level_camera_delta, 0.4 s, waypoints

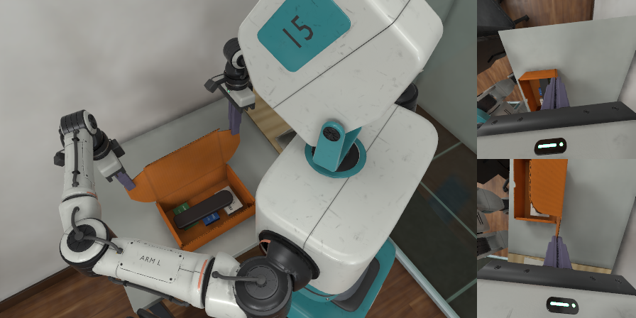R -49 896 722, -9 99 -14, -50 8 86, 2. L -338 899 539, 16 99 0, -55 9 83, 2. Base. Camera 1847, -3 82 56, 100 4 0

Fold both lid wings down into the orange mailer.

R500503501501501499498 L494499510501500501498 B500500500
